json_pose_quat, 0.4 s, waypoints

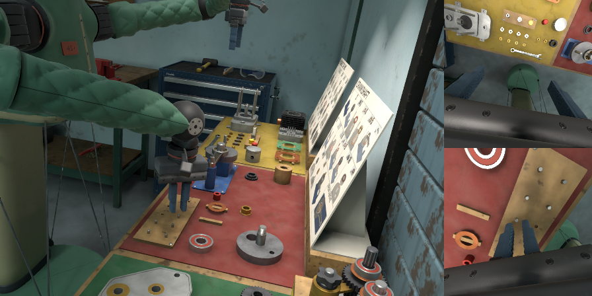R 640 -389 35, 0 0 -100, -81 -58 0, 16. L 635 224 363, 0 0 -100, 0 -100 0, 110. Base. Camera 847 -1135 475, -15 93 -35, 97 20 11
{"right": {"position": [0.640, -0.389, 0.035], "rotation": [0.000, -0.889, 0.458, 0.002], "gripper": 0.016}, "left": {"position": [0.635, 0.224, 0.363], "rotation": [0.001, -1.000, -0.001, 0.001], "gripper": 0.110}, "base": [0.000, 0.000, 0.000]}

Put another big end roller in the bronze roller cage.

{"right": {"position": [0.639, -0.389, 0.022], "rotation": [0.000, -0.889, 0.458, 0.000]}, "left": {"position": [0.634, 0.224, 0.363]}}
